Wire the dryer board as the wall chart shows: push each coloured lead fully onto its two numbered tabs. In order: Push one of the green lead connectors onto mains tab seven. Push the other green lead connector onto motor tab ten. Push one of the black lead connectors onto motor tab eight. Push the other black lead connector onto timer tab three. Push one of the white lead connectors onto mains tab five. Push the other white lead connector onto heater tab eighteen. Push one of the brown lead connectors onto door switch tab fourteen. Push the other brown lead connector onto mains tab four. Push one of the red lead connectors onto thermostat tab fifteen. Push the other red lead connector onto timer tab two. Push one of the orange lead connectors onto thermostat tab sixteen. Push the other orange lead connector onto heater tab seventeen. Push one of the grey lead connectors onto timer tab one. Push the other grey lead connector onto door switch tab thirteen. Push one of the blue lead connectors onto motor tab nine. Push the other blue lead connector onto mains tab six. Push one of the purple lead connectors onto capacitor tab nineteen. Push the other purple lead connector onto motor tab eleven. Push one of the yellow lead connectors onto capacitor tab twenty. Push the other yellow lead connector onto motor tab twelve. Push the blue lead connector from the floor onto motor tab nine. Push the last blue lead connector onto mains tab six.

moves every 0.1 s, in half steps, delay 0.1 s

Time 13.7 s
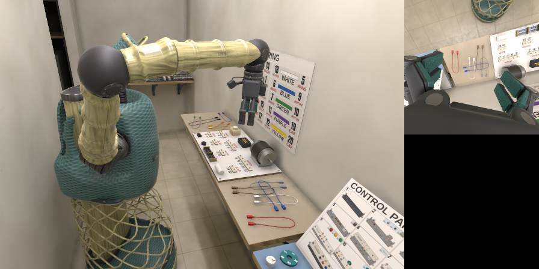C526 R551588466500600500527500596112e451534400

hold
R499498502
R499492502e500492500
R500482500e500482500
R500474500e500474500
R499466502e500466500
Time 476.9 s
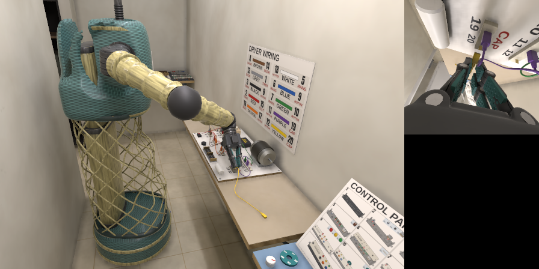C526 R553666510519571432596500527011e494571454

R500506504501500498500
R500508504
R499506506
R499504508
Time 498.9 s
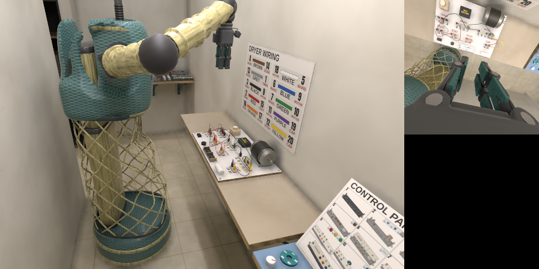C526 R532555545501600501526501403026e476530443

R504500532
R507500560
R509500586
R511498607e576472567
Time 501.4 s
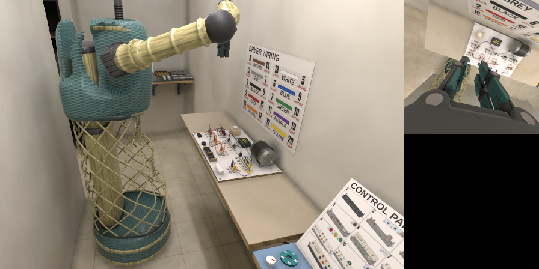C526 R538555624501600501534501406026e524514504

B496500545
B496500551
R498500504 B495500556
B495500561
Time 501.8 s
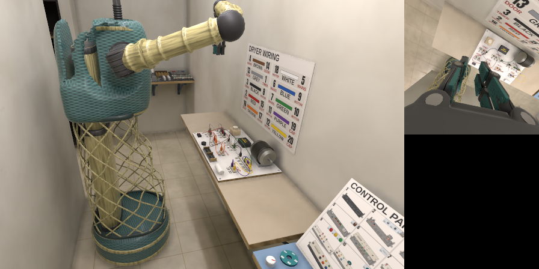C526 R532555645501600501547501412026e534514522

B495500565
B494500568
B494500572
R497498501 B494500576
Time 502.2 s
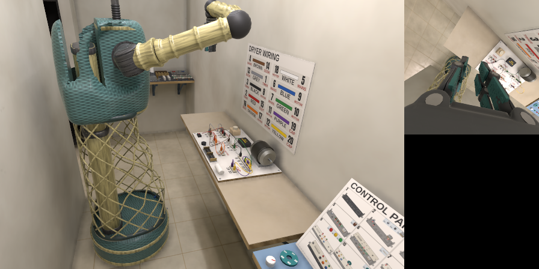C526 R519555672500600501563501422026e546514551

B493500579
B493500581
B493500583
B493500584
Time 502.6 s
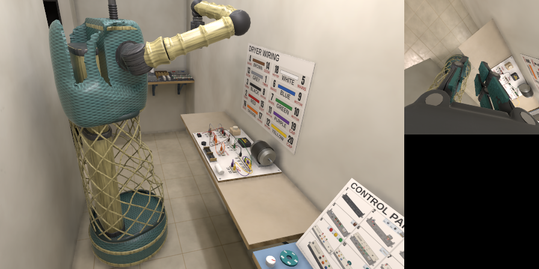C526 R497555701500600501580501440026e551513589

B493500586
B493500587
B493500588
B493500586
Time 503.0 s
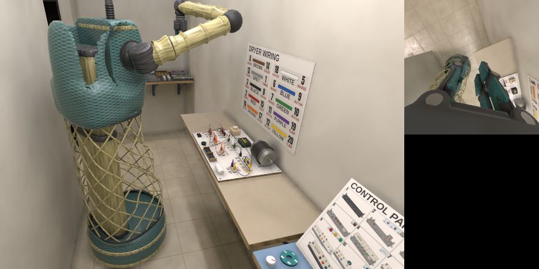C526 R466555725500600501592501462026e547513630

B492500585
B492500584
B493500582
B494500580
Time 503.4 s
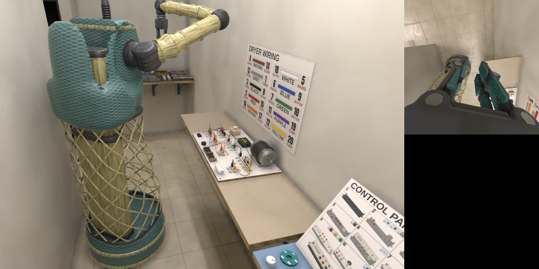C526 R431555739500600501599501486026e533513669

B494500576
B493500573
B493500570
B494500566
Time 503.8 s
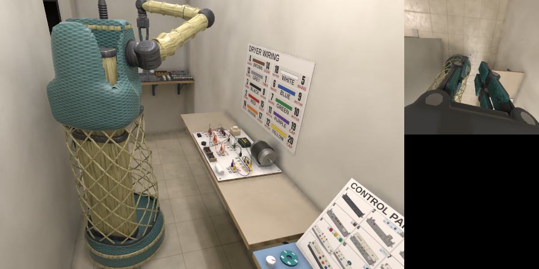C526 R398555745499600501600500509026e513513699

B495500561
B495500557
R502500501 B496500550
B496500545
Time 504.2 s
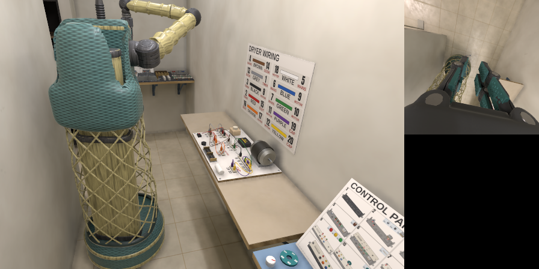C526 R371555744499600501596500526026e491513720

B496500539
R501500498 B497500533
B498500527
B498500521
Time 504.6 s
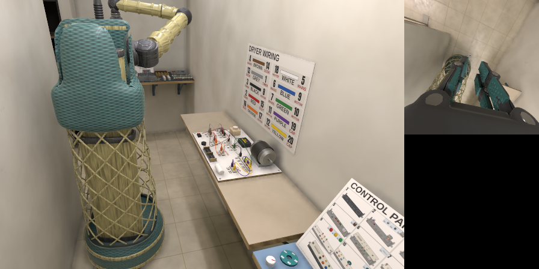C526 R354555741499600501593500537026e475513732

B498500515
R503500499 B499500508
B498500503
R502500501 B491500500
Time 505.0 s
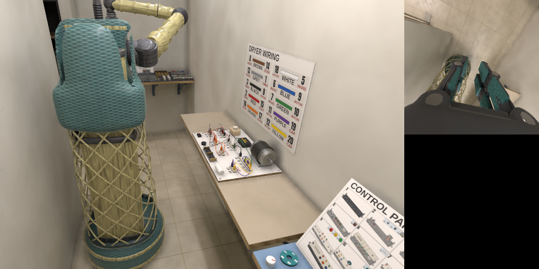C526 R349555739499600501591500541026e469513736

B481500500
B470500502
B459500503
B450500504
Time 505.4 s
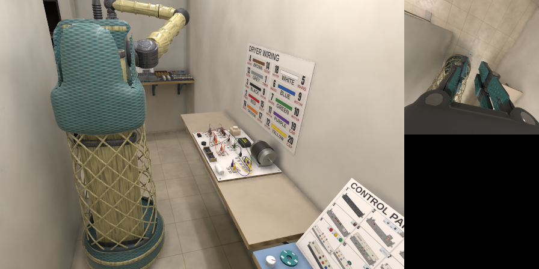C526 R352556730499600500592501540026e471514727

B443500504
B438500503
B435499503
B434499503
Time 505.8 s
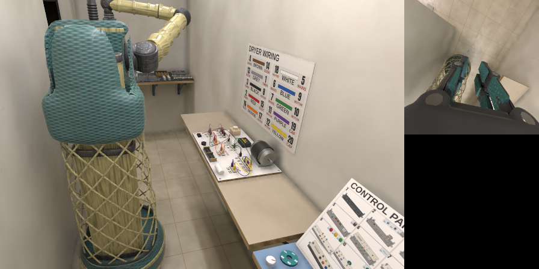C526 R355555705499600501591501540026e474514704

B434499501
B438500500
B444500500
B450500501
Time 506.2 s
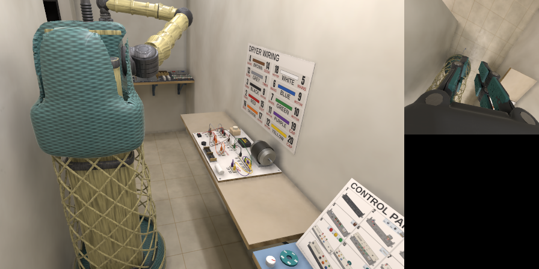C526 R360555677499600501591500541026e479513677

B459499501
B470500501
B482500499
B493500499
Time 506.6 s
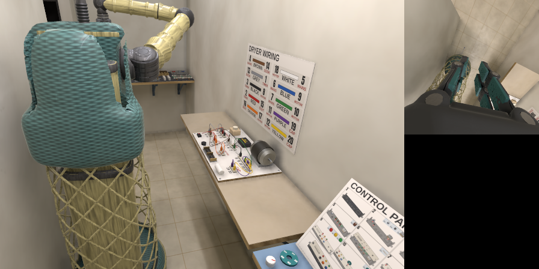C526 R362555661499600501591500541026e481513660

hold
hold
hold
hold
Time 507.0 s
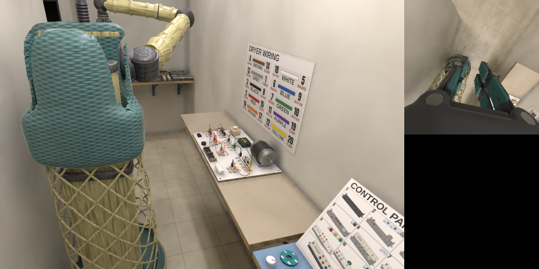C526 R362556661499600501591501541026e481514658

hold
hold
hold
hold
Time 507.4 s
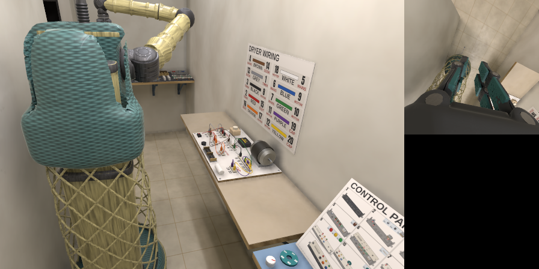C526 R362555661499600501591501541026e482514658

hold
R497514497
R494534498500502500500
R492564494
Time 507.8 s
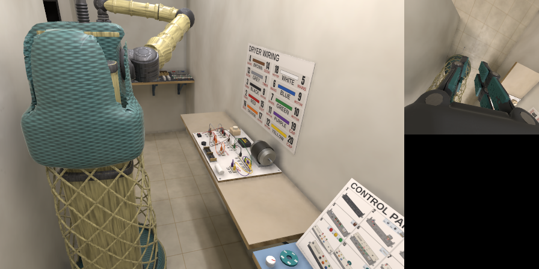C526 R362557661499600501591501541026e482514658

R488590488500504500500e493542517
R484614487500506500500e487554520
R482630486500506500500e484558522
R482634486500506500500e480562522
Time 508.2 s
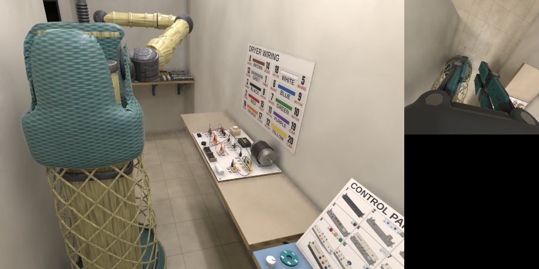C526 R359579659500600501593500538026e480522661

R481634483500506500500e478562521
R481634483500506500500e476566520
R481636483499506502500e475568518
R483636484499506502500e476574516
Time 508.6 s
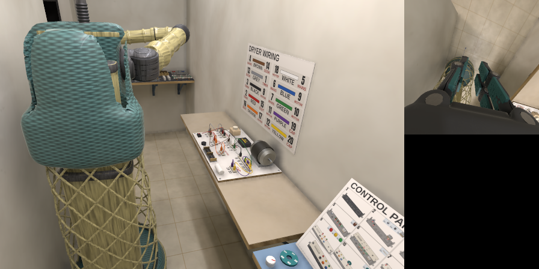C526 R355608655500600500594500534026e475536666

R484634482500506500500e472572514
R485632480500506500500e471576512
R485634478500506500500e474580510
R489634476500506500500
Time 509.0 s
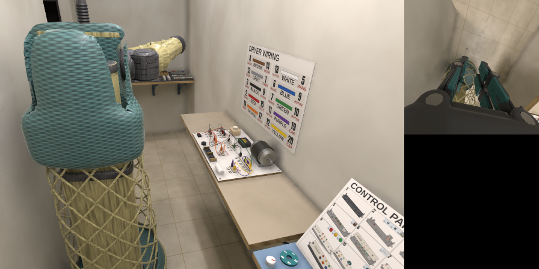C526 R351638651500600499596500529026e468552669

R490634474499506502500
R490634472499506502500e472582499
R491632470e474588495
R495634465500504500500e475590492
